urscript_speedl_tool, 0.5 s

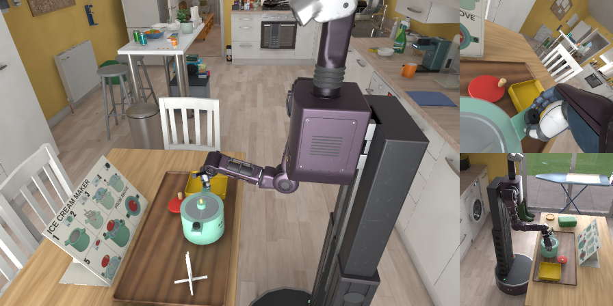R -116 802 959, 0 100 0, -36 0 93, 24, tips 13 20 105, 20 57 106, 5 55 106, -8 34 55, -18 33 50. Base. Camera 956, -1 56 83, 100 2 0

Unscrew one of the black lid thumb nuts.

speedl(in_tool([0.000, 0.001, 0.000, -0.01, 0.00, -1.21]), a=5)
rq_move(236)
set_thumb([0.000, 0.020, -0.005])
set_index([-0.001, -0.011, -0.002])
set_middle([0.000, -0.011, -0.002])
set_ring([0.000, 0.001, -0.007])
set_little([0.002, 0.000, -0.008])
set_base([0.000, 0.000, 0.000])
